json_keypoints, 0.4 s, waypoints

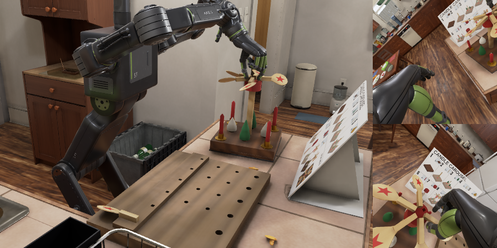R 532 1 268, 1 1 -100, 100 6 2, 15, tips 15 26 124, 15 68 125, 7 44 71, -10 41 63, -22 40 57. L 340 340 321, 0 0 -100, -100 0 0, 96, tips 15 12 123, 21 -106 124, 4 -106 125, -13 -107 122, -28 -104 102. Base. Camera 813 -1186 563, -37 85 -37, 91 41 3
{"right": {"points": [530.1, -0.3, 387.9, 514.6, -0.2, 267.6, 549.2, 1.7, 268.2], "thumb": [15.0, 26.2, 124.4], "index": [15.4, 67.7, 125.1], "middle": [6.5, 44.0, 71.0], "ring": [-10.3, 41.4, 63.0], "little": [-22.1, 39.7, 56.7]}, "left": {"points": [340.8, 340.4, 440.5, 282.4, 340.3, 320.7, 398.4, 340.4, 320.3], "thumb": [15.0, 12.0, 123.1], "index": [21.1, -105.7, 124.2], "middle": [4.0, -106.2, 125.3], "ring": [-12.5, -106.9, 121.5], "little": [-28.1, -104.4, 102.2]}, "base": [0.0, 0.0, 0.000]}

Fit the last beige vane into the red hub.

{"right": {"points": [522.7, -37.2, 418.3, 507.3, -35.9, 298.1, 541.3, -37.7, 298.5], "thumb": [15.0, 25.8, 124.3], "index": [15.3, 67.2, 125.1], "middle": [6.5, 43.9, 72.9], "ring": [-10.3, 41.1, 65.3], "little": [-21.1, 39.8, 58.6]}, "left": {"points": [340.7, 340.7, 440.5, 282.4, 340.5, 320.7, 398.4, 340.6, 320.3]}}
